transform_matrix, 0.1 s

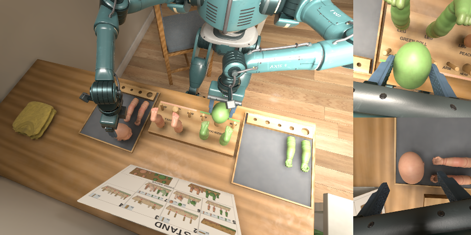R 620 -296 146, 6 -21 -98, -97 -25 0, 91. L 464 66 142, 21 0 -98, 1 -100 0, 64. Base. Camera 803 59 755, -39 -21 -90, -32 95 -8
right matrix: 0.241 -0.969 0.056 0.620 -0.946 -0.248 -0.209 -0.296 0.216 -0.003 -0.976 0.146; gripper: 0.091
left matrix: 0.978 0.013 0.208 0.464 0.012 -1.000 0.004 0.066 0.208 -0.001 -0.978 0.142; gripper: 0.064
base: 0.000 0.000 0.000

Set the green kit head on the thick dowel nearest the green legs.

left matrix: 0.978 0.012 0.209 0.464 0.012 -1.000 0.004 0.066 0.209 -0.001 -0.978 0.136; gripper: 0.054
